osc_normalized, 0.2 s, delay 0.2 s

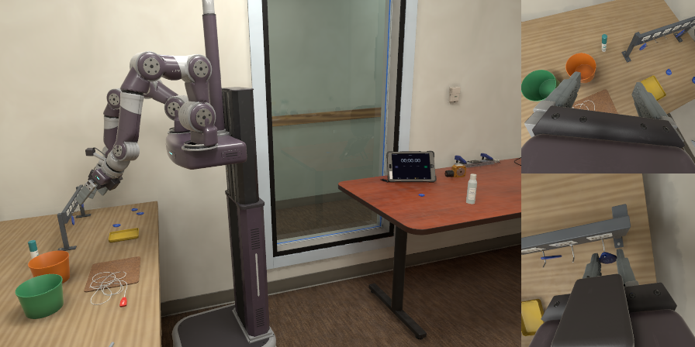R 492 -412 157, 50 -5 -86, -11 -99 0, 31. L 441 155 319, 59 -41 -70, -61 -79 -4, 94. Base. Camera 322 1496 710, -33 -90 -27, -93 36 -5

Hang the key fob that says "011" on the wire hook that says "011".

[-0.072, 0.041, 0.076, 0.002, -0.002, 0.000, 0.42, 0.000, 0.000, 0.000, 0.000, 0.000, 0.000, -1.00, 0.000, 0.000, 0.000]
